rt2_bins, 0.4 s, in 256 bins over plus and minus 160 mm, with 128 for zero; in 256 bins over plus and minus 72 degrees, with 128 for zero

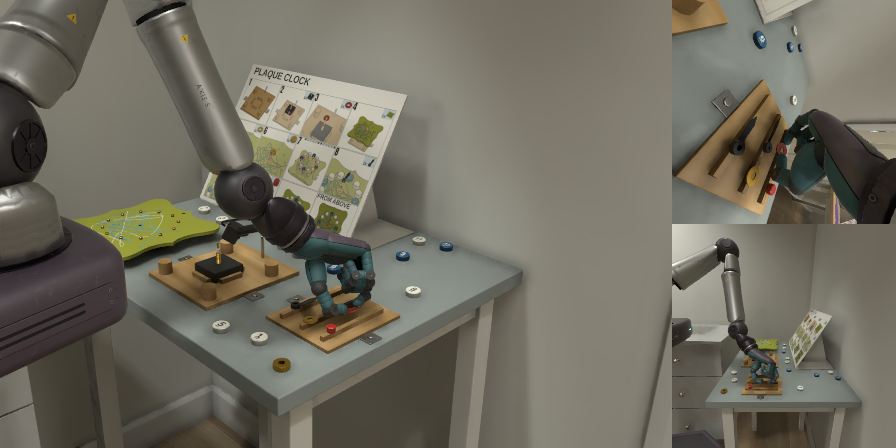R 473 -145 20, -8 -53 -85, 99 -15 -1, 8, tips 18 31 107, 18 62 108, 6 44 65, -10 41 58, -21 40 53. Base. Camera -263 -646 507, 75 55 -37, 59 -81 2

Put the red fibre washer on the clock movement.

0 127 142 156 134 131 151 255 127 128 128 128 128 128 128 128 128 127 129 128 127 129 127 128 128 128
